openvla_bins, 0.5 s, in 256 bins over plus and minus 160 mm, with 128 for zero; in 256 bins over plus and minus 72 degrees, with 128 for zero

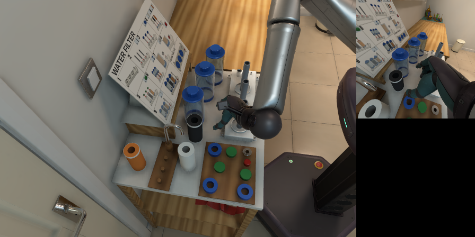R 132 -8 824, -42 39 82, 19 -84 50, 49, tips 15 5 125, 15 95 127, 6 43 74, -10 40 66, -22 39 59. Base. Camera 868, -9 -57 -82

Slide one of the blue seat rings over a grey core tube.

131 186 167 126 134 139 122 128 130 128 128 126 128 128 129 128 128 128 129 128 128 127 128 128 128
